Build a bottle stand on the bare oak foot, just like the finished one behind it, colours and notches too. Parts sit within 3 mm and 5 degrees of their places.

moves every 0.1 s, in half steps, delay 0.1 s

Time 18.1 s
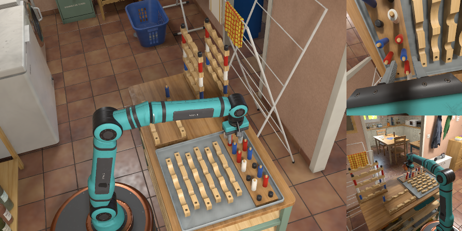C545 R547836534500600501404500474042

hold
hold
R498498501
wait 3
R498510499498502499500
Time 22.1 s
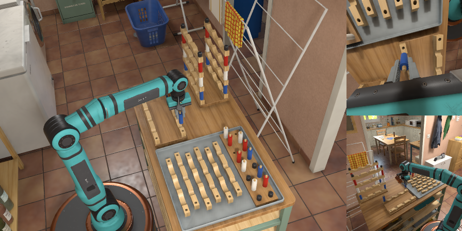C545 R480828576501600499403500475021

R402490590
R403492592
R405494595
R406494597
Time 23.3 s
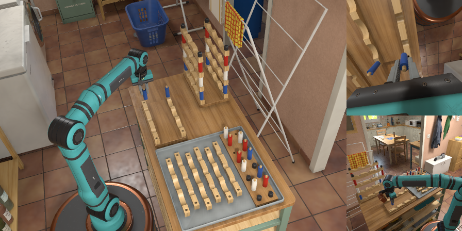C545 R435829625501600499403500474021

R488522515
R495510505
hold
R498498499
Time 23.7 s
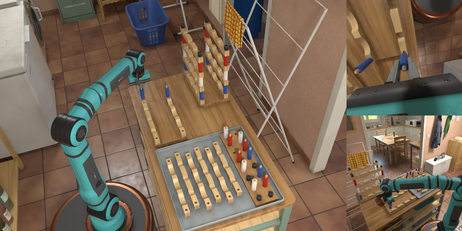C545 R433833628500600500403500475021

hold
hold
R499506498
R499516498502498501500
R499524498
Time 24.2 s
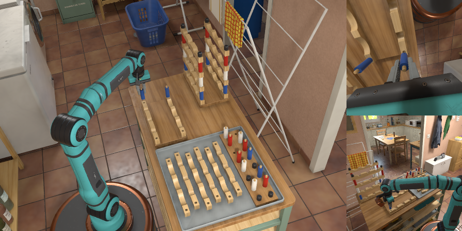C545 R433835628500600500403500474021

R497524497
R497520497
R499516498
R499514498
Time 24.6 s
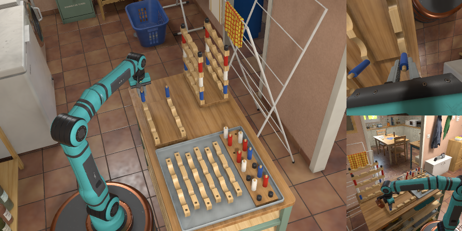C545 R433838628500600500404500474021

R499514498
R499512498
R498508499
R498504499
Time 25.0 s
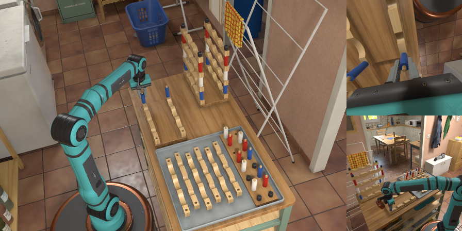C545 R433841628500600500404500474021

hold
hold
R498500499500500500521
R498494499
R498478499
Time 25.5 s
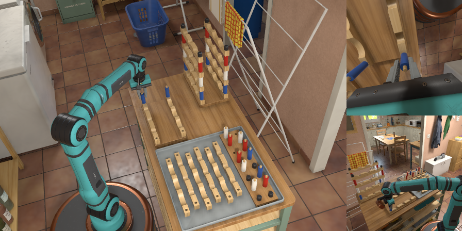C545 R433841628500600500404500474042

R499456498
R499430496
R502416494
R514418485
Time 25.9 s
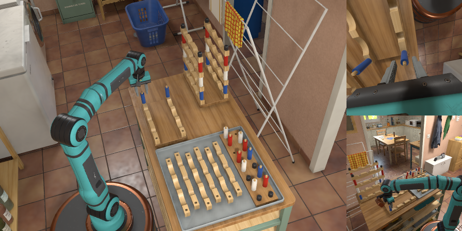C545 R433831628500600500404500474042

R533432472
R559450450
R581464433
R594476420
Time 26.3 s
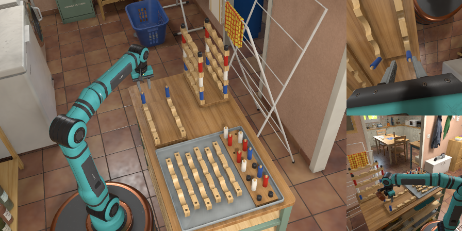C545 R444821619499600501404499474042

R600484415
R602492414
R604496414
R606500415
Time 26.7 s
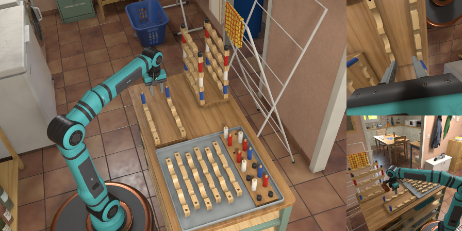C545 R462820605499600501404499474042

R606502415
R605504413
R605506412
R605508413
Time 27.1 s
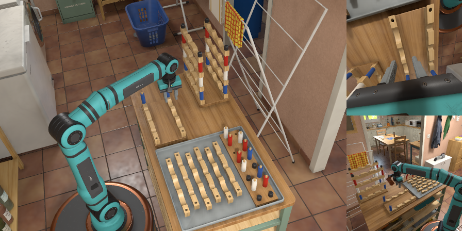C545 R478821592499600501404499474042

R605508413
R604508414
R604506414
R606508415
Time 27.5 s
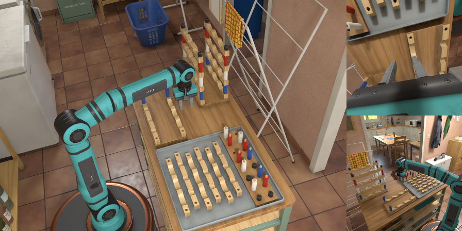C545 R497822578499600501404499474042

R605508412
R605508413
R605508413
R607508413
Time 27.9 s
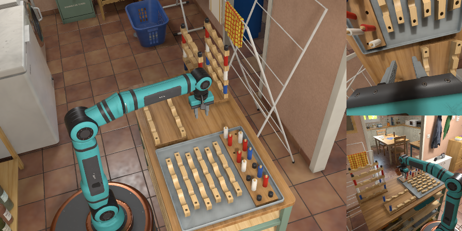C545 R517824561499600501404499474042

R605508413
R604508414
R604510415
R604512414
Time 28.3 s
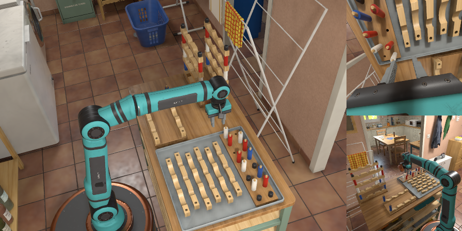C545 R533825548499600501404499474042

R604514415
R604516414
R601520418
R593526424
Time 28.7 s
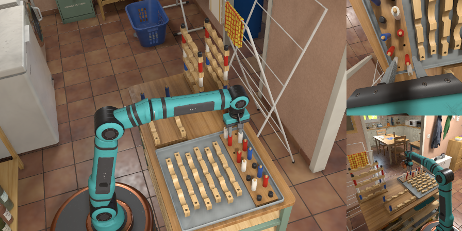C545 R552828534499600501404499474042

R579530432
R554534453
R530534473
R511524489
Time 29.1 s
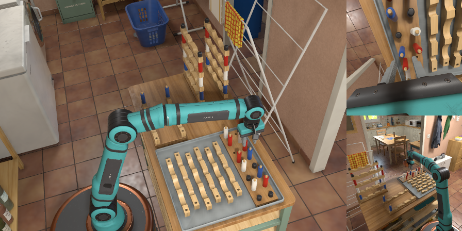C545 R563834525499600501404499474042

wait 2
R498498499
hold
R498500499
R498512499
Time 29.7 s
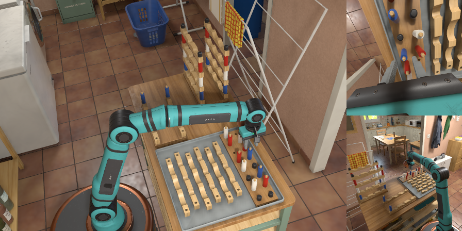C545 R564836524500600500404500474042

R498526499
R498544501
R498554501
R498552499
